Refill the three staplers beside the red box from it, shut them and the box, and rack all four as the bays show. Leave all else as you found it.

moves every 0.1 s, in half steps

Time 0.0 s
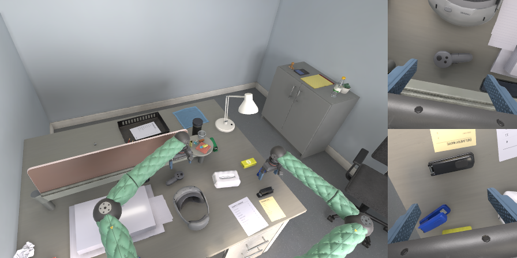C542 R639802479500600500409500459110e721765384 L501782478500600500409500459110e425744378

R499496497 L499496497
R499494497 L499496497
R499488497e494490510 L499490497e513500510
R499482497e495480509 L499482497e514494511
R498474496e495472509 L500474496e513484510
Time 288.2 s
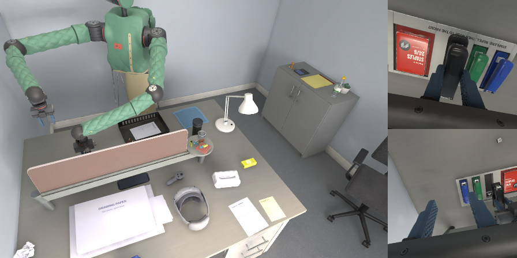C542 R299755524500600500591500540052e227684628 L351807505500600501409501458027e455718573

L498512496
hold
hold
hold
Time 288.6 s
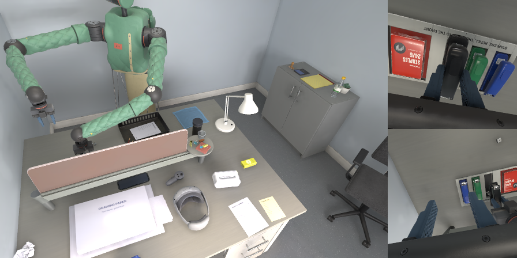C542 R300755524500600500591500540052e227684628 L351809505500600501409500460027e453720573

hold
hold
L503494502
R505496503 L506494501
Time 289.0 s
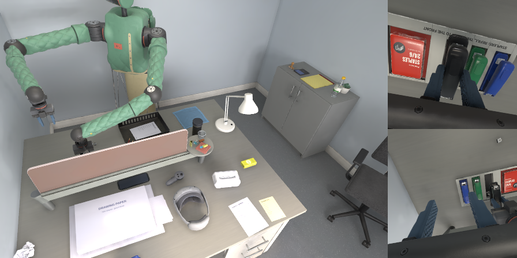C542 R299755524500600500592500540052e227684628 L350809505500600501409500460027e453719573

hold
hold
hold
L498506511496500500500
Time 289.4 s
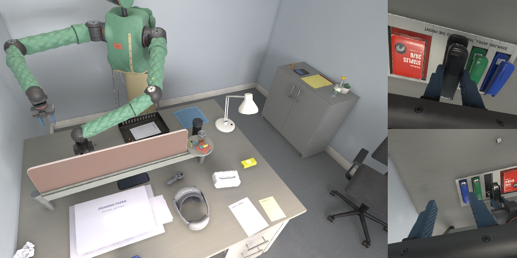C542 R300755524500600500591500540052e227684628 L351809505500600501409500460027e453719573

L494516517490500497500
L493528524487500494500
L492534525487500494500e472516504
L495536520
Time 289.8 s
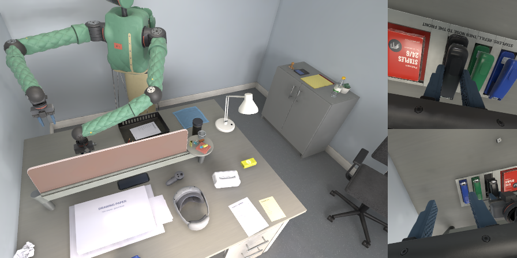C542 R300755524500600500592500540052e227684628 L349815509503600492409500460027e453721574

L498528511497500498500
L501522505
L501514505
L500506507
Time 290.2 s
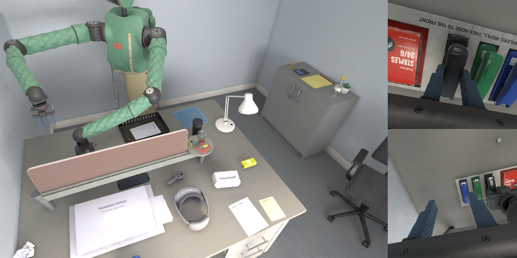C542 R300755524500600500591500540052e228684628 L349821510505599491409500460027e451724575

L498500511
L499500509503500502500
L502502504507500504500
L502504501509500505500
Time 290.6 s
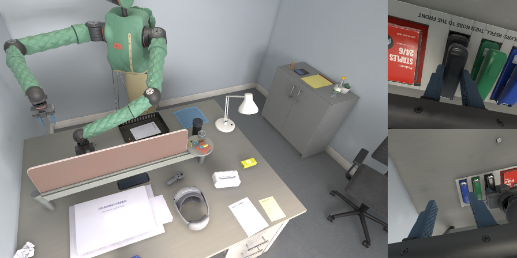C542 R300755524500600500591500540052e228684628 L348822511503600493409500460027e451725575

L502506501509500505500
L502504501507500504500
L503504499506500501500
L503500499506500501500
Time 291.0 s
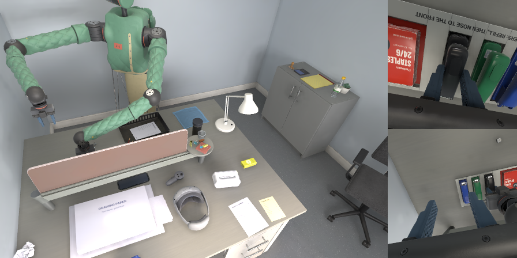C542 R300755524500600500592500540052e227684628 L348824511501600499409500460027e450727576

L503498499
hold
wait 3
L503496502
hold
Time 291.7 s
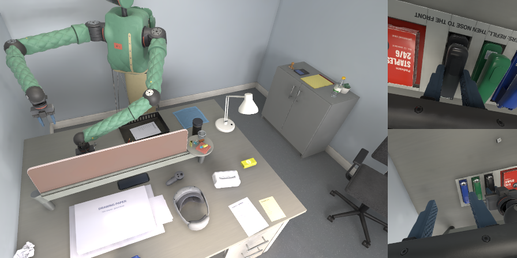C542 R300755524500600500591500540052e228684628 L348824510500600500409500460027e450728576

hold
L503498502500500500515
hold
hold
hold
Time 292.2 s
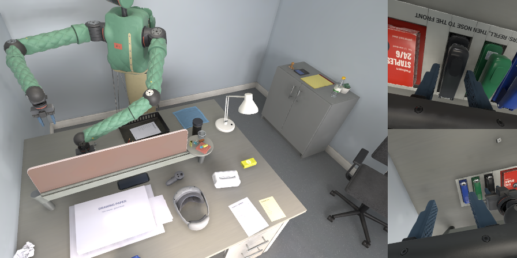C542 R300755524500600500592500540052e228684628 L349825510500600500409500460042e450728576

L502494501
L501486503
L501476503
L503458502e490486497
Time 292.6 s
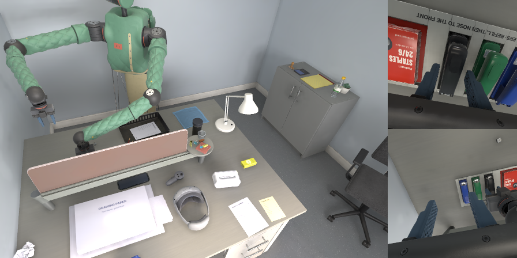C542 R300755524500600500591500540052e228684628 L348823510500600500409500460042e451727576

L506438501497500501500e496474491
L514418504492500498500e512462488
L522408506487500494538e519456488
L531398507482500491500e526446488
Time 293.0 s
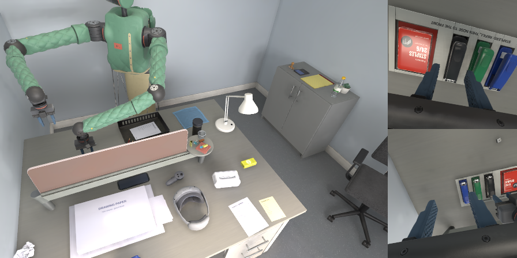C542 R300755524500600500591500540052e228684628 L351807511502600494409500460042e458716573

L534394509480500490500e528438489
L535394507478500489500e529438492
L534402506480500490500e520448494
R502496501 L525430506485500493500e508464495
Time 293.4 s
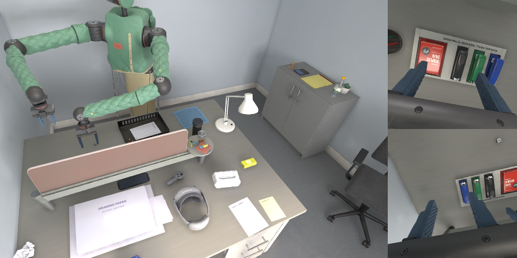C542 R300755524500600500592500540052e227684628 L358785512509597479408500460080e468701571

L516456505490500497500
L507480504
hold
hold
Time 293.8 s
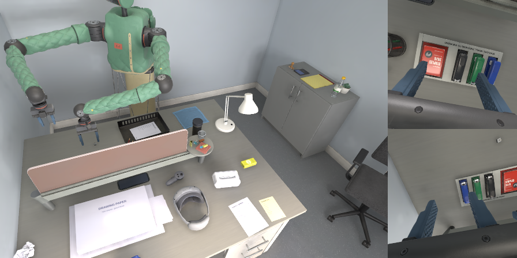C542 R300755524500600500592500540052e228684628 L360779512511596474409500460080e470698571

hold
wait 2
R502494504
hold
hold
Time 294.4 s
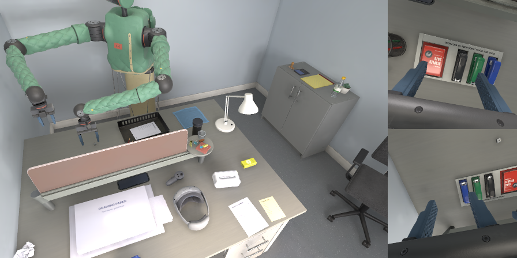C542 R300755524500600500592500540052e227684628 L360779512511596475409500460080e470698571

hold
hold
hold
hold
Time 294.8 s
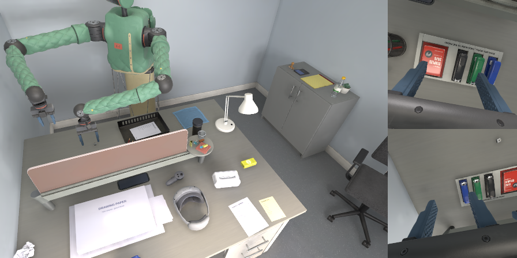C542 R300755524500600500592500540052e227684628 L360779512511596475408500460080e470698571

hold
L503496502
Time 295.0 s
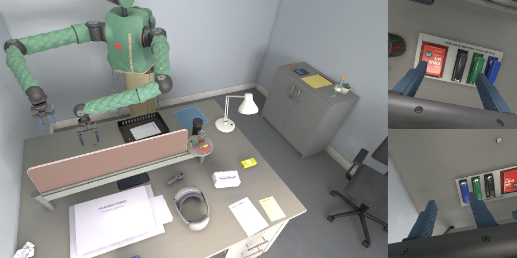C542 R300755524500600500592500540052e227684628 L360779512511596475408500460080e470698571

done
